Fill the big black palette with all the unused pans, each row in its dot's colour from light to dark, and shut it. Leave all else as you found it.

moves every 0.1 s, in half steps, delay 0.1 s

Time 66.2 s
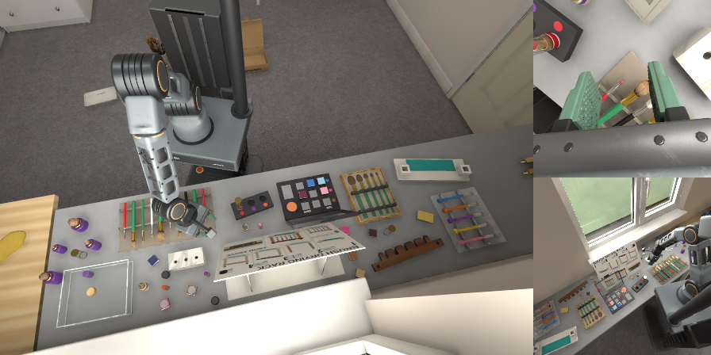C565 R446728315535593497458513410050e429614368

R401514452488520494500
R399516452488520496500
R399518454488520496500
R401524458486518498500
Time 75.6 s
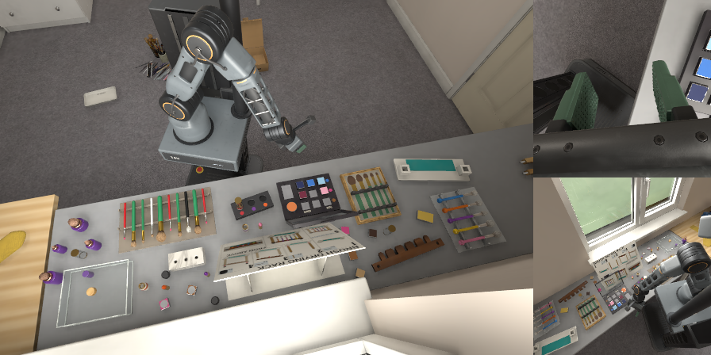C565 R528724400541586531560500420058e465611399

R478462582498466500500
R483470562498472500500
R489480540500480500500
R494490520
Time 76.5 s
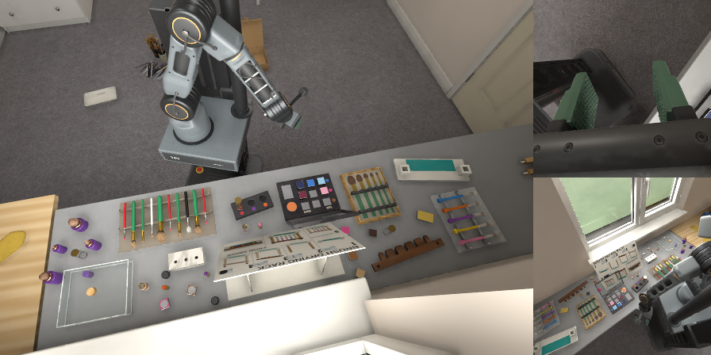C565 R523716417533586539578499437058e456606407

B500500484
B500500475
B500500467
B500500459
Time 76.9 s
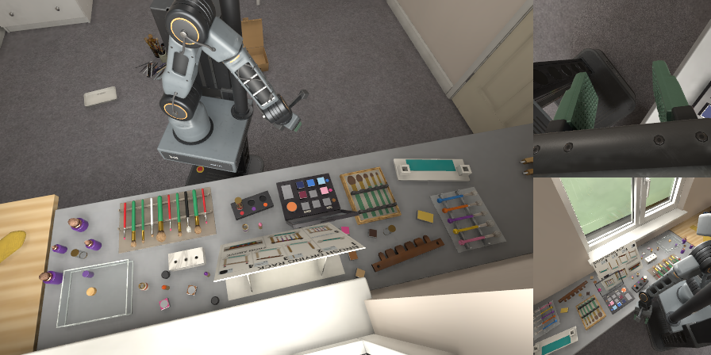C565 R523716413534586537575499434058e455606406

B500500452
R500500498 B500500446
B500500440
B500500434
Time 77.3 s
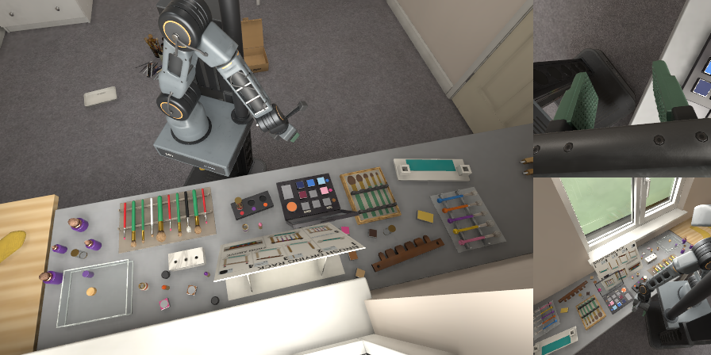C565 R520716399540586531564499423058e451606402

B500500429
B500500424
B500500420
B500500418
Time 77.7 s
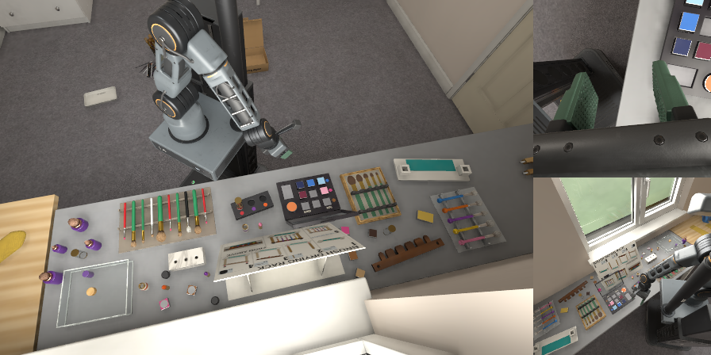C565 R513716383545586524548499413058e447606399

B500500416
B500500414
B500500414
B500500415
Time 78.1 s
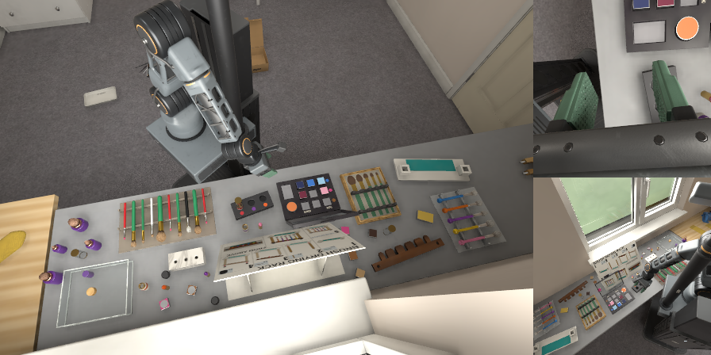C565 R500716364549586512526499403058e440606396

B500500417
B500500419
B500500421
B500500425
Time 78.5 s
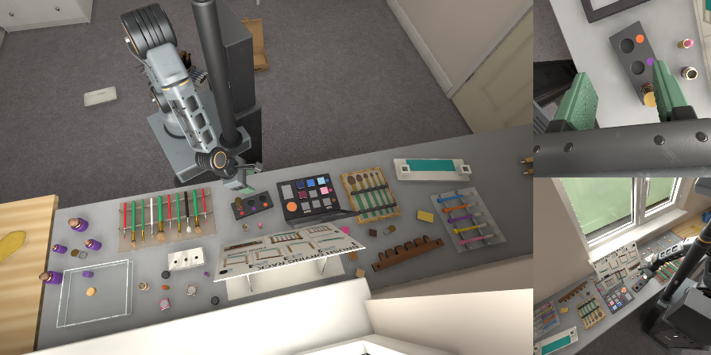C565 R483716349551586500501499400058e432606395

B500500429
B500500435
B500500441
B500500448
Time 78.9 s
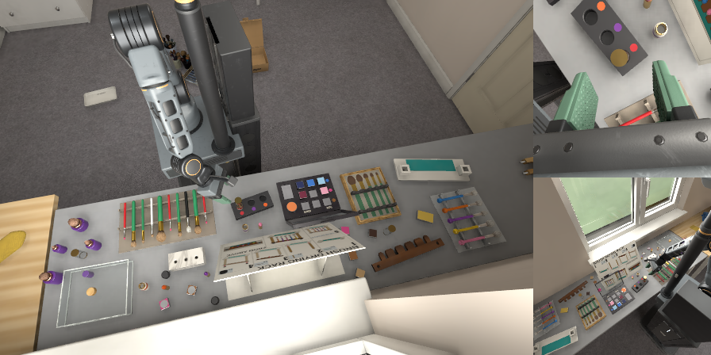C565 R465716340550586489480499402058e425606396

B500500455
B500500463
B500500470
B500500478
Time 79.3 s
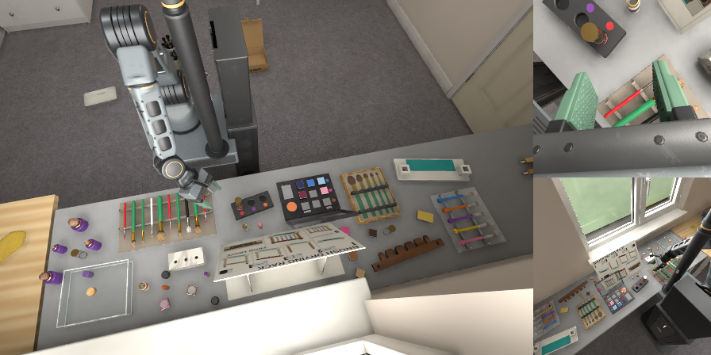C565 R453716336548586482467499406058e421606397

B500500486
R502500502
B497500500
B492500501
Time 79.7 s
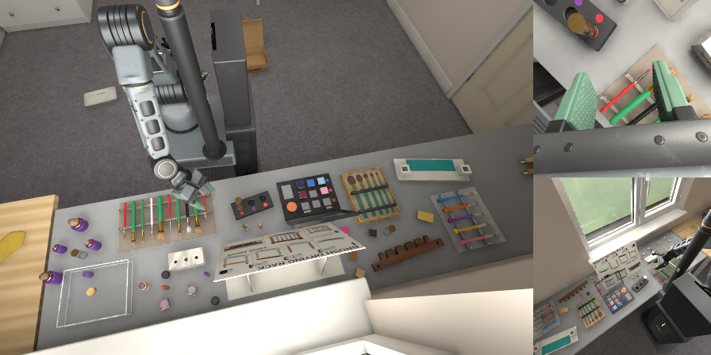C565 R449716336547586480462499407058e420606397

B485500501
B478500501
B472500500
B466500500
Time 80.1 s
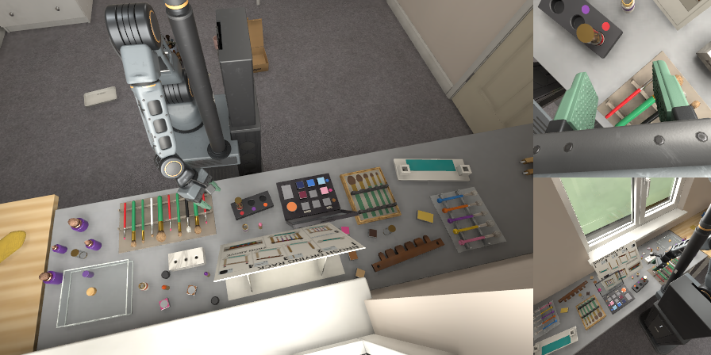C565 R455716336547586480463499407058e426606398

B461500500
B455500501
B451500501
B446500501
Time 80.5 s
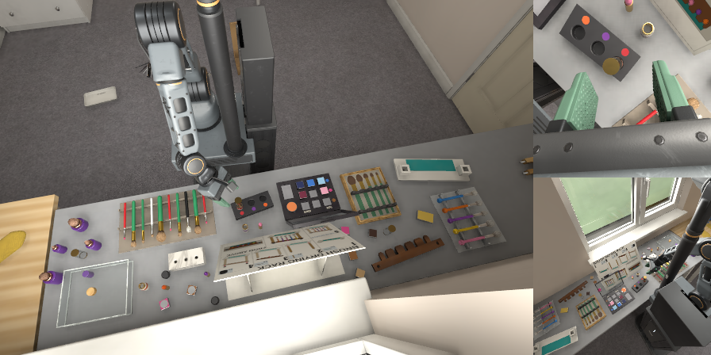C565 R471716339547586480463499407058e442606400

B442500500
B437500500
B434500500
B431500501
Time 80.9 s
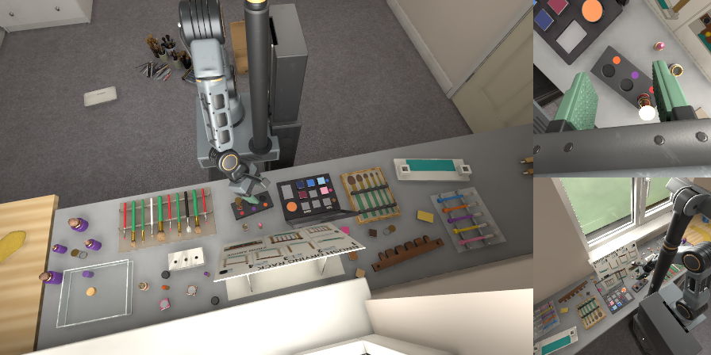C565 R495716342547586480463499407058e466606403

B429500501
B427500501
B426500500
B425500500
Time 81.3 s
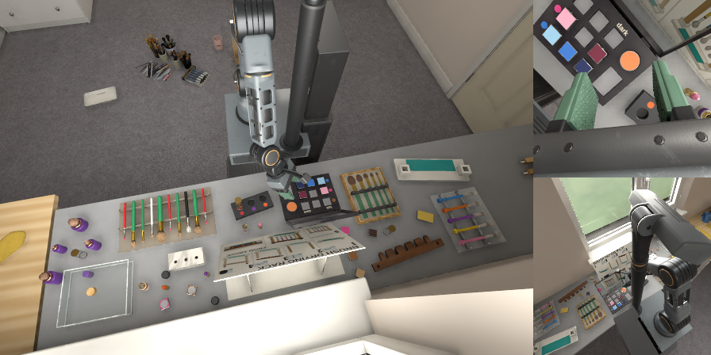C565 R525716346547586480463499407058e496606407

B424500501
B424500501
B426500501
B428500500
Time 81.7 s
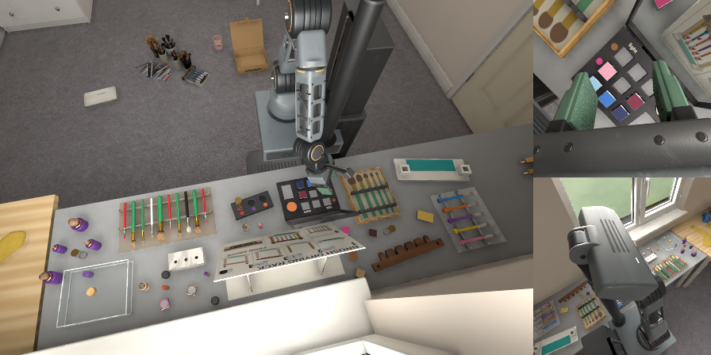C565 R557716350547586480463499407058e528606412

B429500500
B431500500
B434500501
B438500501
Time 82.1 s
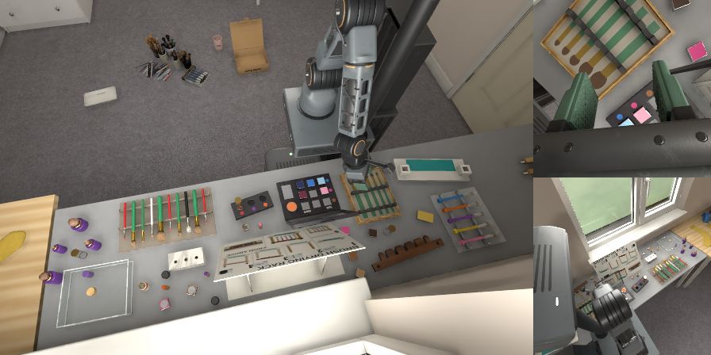C565 R588716354547586480463499407058e558606416

B442500501
B446500500
B451500500
B456500500
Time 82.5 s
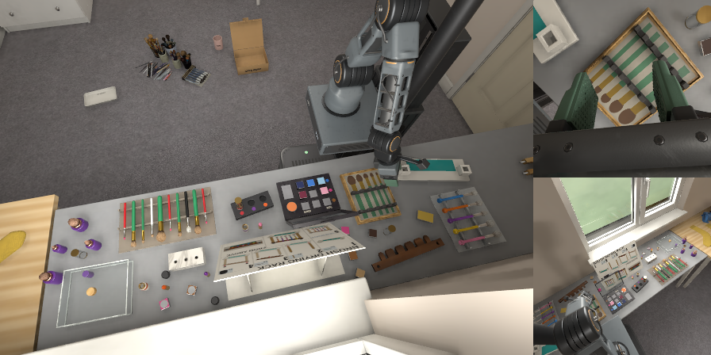C565 R613716357547586480463499407058e583606419

B461500500
B467500500
B473500500
B479500501
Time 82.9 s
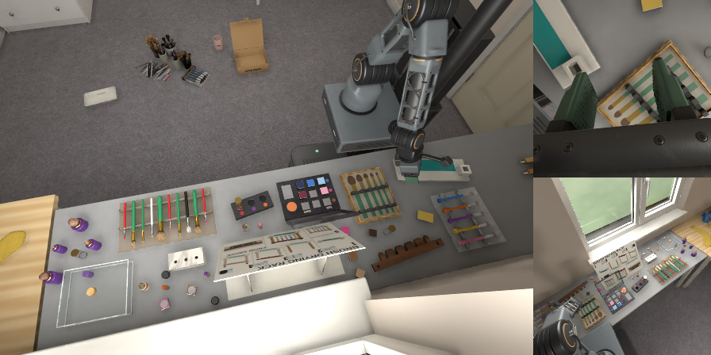C565 R630716360547586480463499407058e600606421

B485500500
B492500500
hold
hold
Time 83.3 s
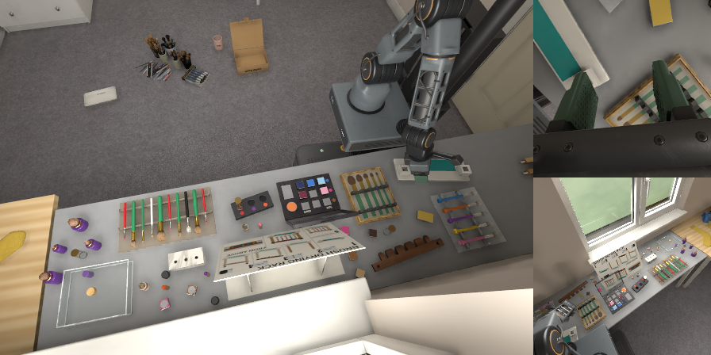C565 R636716361547586480463499407058e606606422

hold
hold
R508516486502498500500
R515532470504496500500
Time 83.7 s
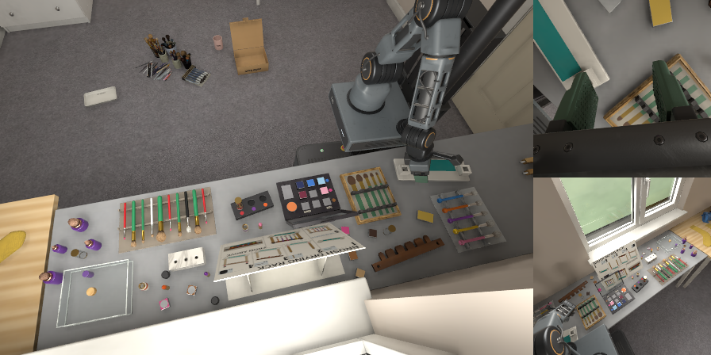C565 R636716361547586481463499407058e606606422

R525550452504496502500
R529560441504496502500
R533568435502494500500
R533568433500494500500
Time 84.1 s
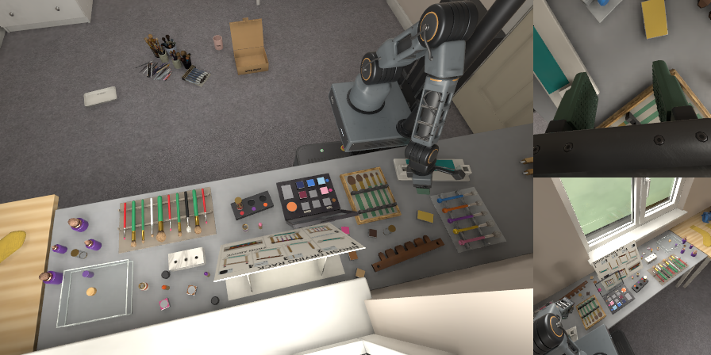C565 R641726351547587485466501406058e610613408

R531562437498496500500
R527554445496498500500
R521542458496498498500
R513528470
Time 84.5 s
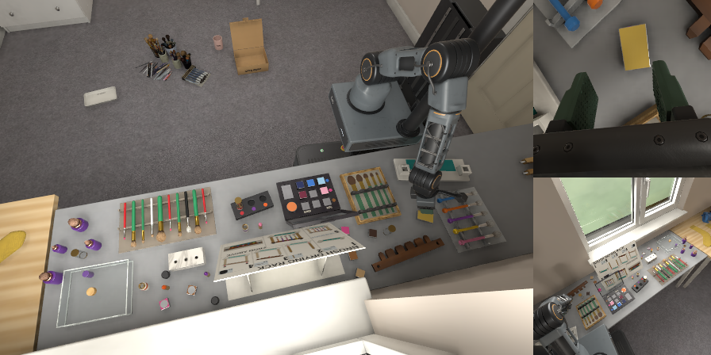C565 R647739339547587486470501405058e615626393

R506514484
R502504494498500500500
hold
hold
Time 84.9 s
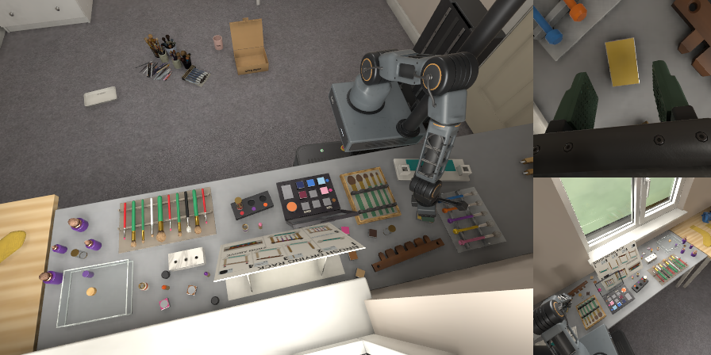C565 R649743334548587486471500404058e616630389

R512518500
R522538498500502500500
R526546496
R522540494500502500497
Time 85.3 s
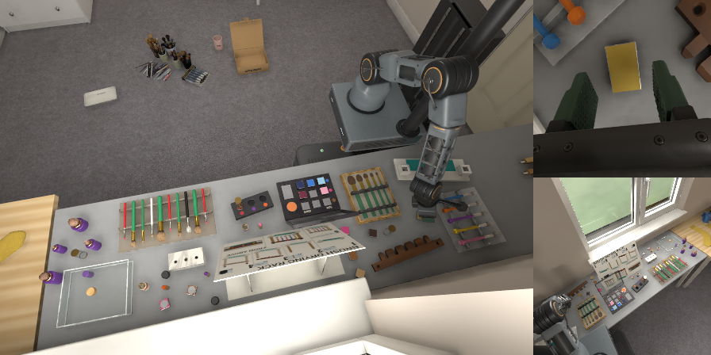C565 R651747334548587485470500405058e617633388

R518532496
R516524498
R508514498
hold
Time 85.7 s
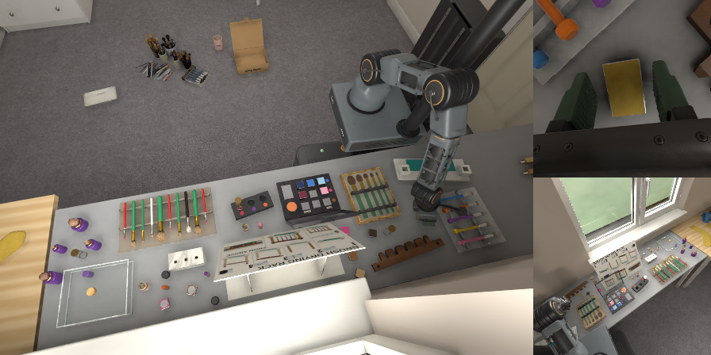C565 R656755333548587485469500405058e621639384

R498500500500500500497
hold
R500500500500500500497
hold
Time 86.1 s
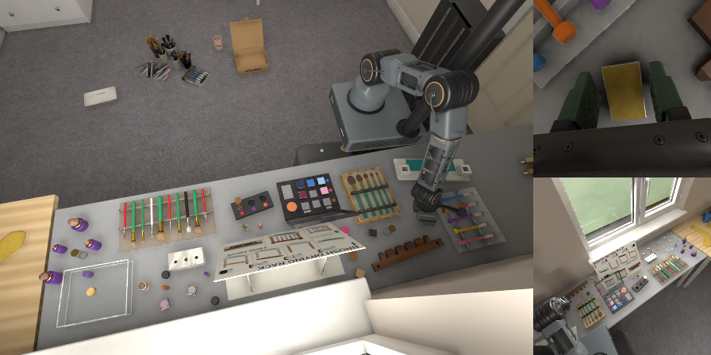C565 R656755333548587485469500405052e621640384

R500500500500500500497
hold
R500498502500500500497
hold
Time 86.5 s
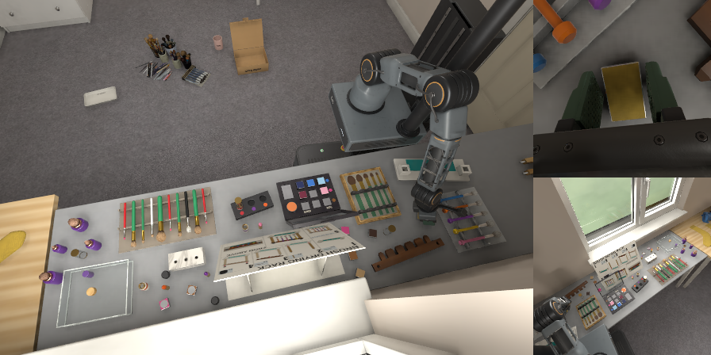C565 R656755333548587485469500405046e621640384

R500500500500500500497
hold
R500500500500500500497
hold
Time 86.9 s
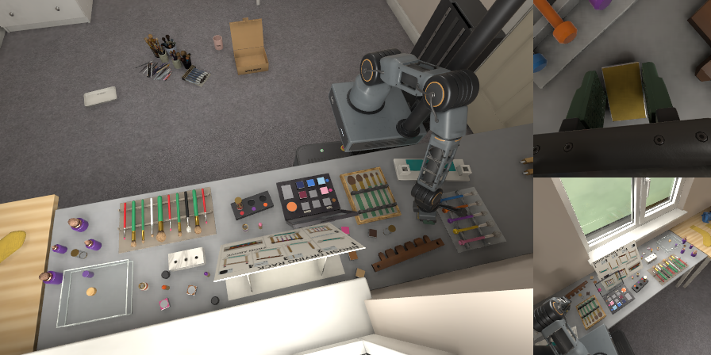C565 R656755333548587485469500405040e621640384

R500494502500500500497
R496476502498500500500
R488452504498500500497
R472428511496504498500
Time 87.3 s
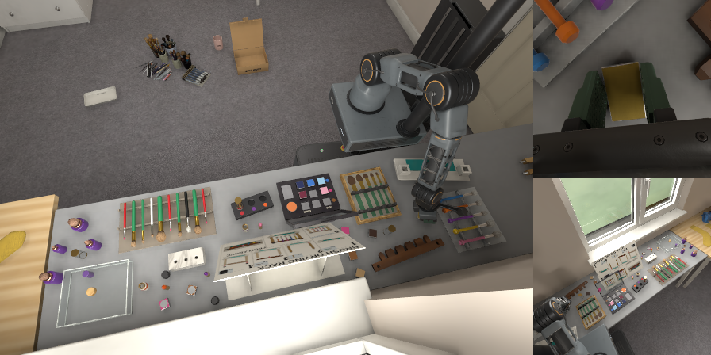C565 R656753333548587484469500405037e621638385

R452418519496508498497
R428424523498512500500
R410440524500516500500
R400462522502520500500
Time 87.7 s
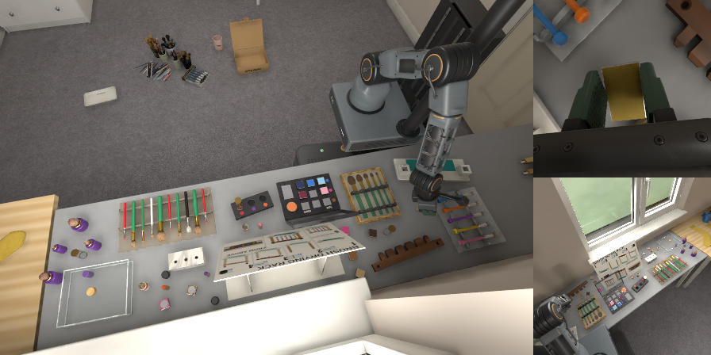C565 R646737337547586480464498407037e614625394

R392480522504524500500
R388494522506526502500
R386500520508528502500
R384504520508528500500
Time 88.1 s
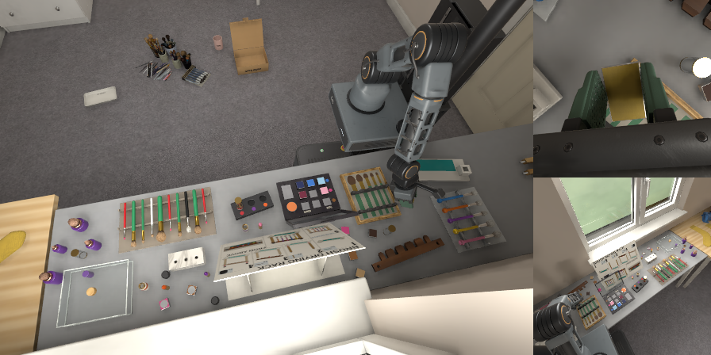C565 R624732341543586474449500414037e603618401

R384504520506528500500
R384504522504530500500
R386506522504530500500
R386508520504530500500
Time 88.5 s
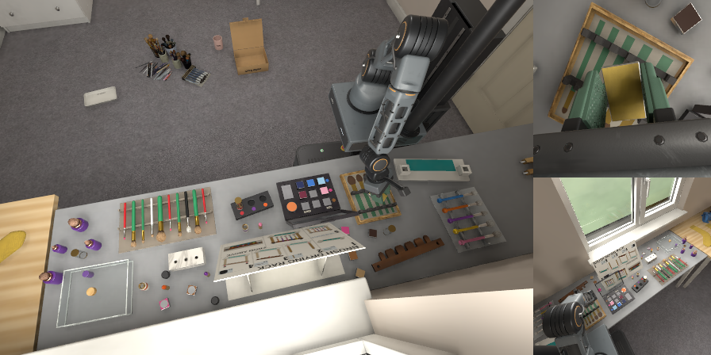C565 R600732346538587469432503426037e592616404

R384510520504530500500
R384510520502530500500
R384510520500530500500
R384512522500528502500
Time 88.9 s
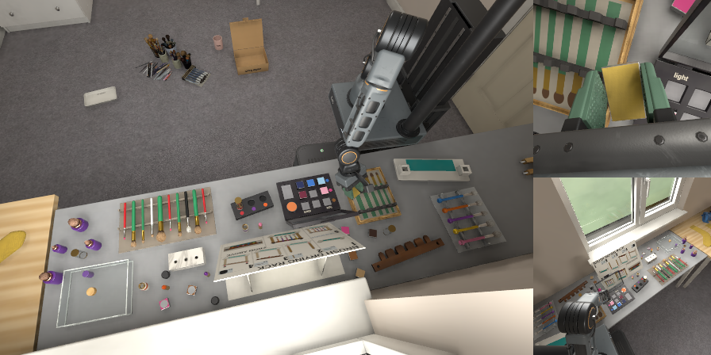C565 R573734351531588463417506445037e578617408

R386514522500526502500
R386516520498526502500
R384516520498526502500
R384518520498524504500
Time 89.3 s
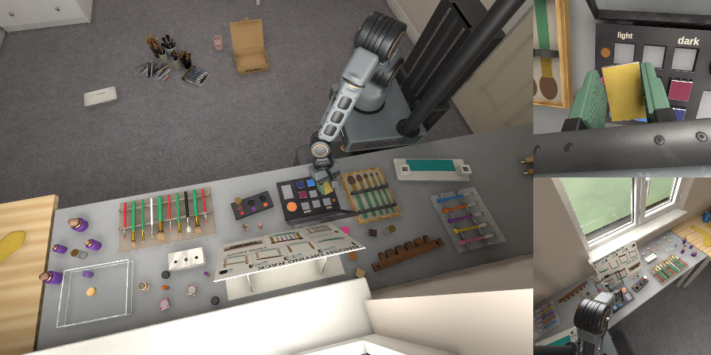C565 R553736355523587457409505460037e570620410

R388520520498522504500
R396524516496518504500
R406526512496514504500
R430524505498510504500
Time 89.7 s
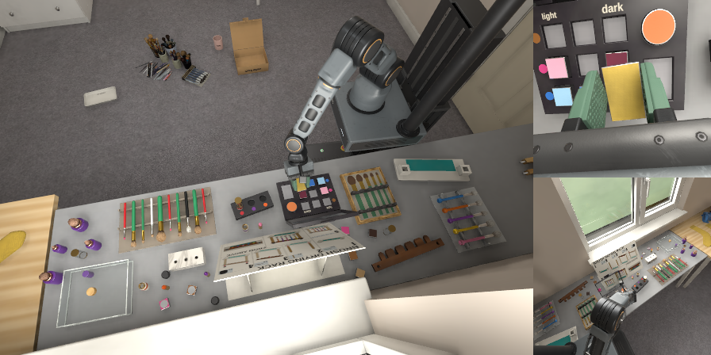C565 R529740360515587452403502475037e558626412

R454520501500506504500
R478512498
hold
hold
